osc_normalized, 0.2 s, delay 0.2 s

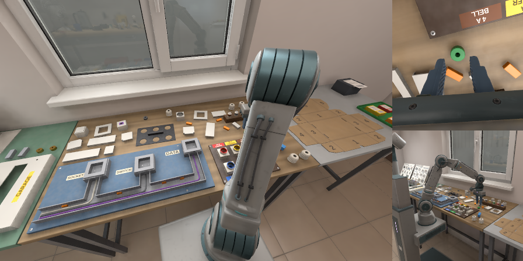R 427 -294 55, 0 0 -100, 24 97 0, 33. Base. Camera 1 124 549, 68 -22 -70, -31 -95 0

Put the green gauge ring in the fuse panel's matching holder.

[0.001, -0.002, -0.074, 0.000, 0.000, 0.000, 0.40, 0.000, 0.000, 0.000]
